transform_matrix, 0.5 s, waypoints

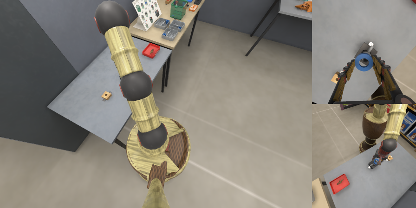R 427 -541 160, 1 0 -100, -92 -39 -1, 57. Camera -11 121 936, 10 -45 -89, -97 -23 0
matrix: 0.388 -0.922 0.012 0.427 -0.922 -0.388 -0.001 -0.541 0.006 -0.011 -1.000 0.160; gripper: 0.057

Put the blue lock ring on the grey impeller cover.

matrix: 0.381 -0.925 0.007 0.421 -0.925 -0.381 -0.005 -0.546 0.007 -0.005 -1.000 0.122; gripper: 0.048
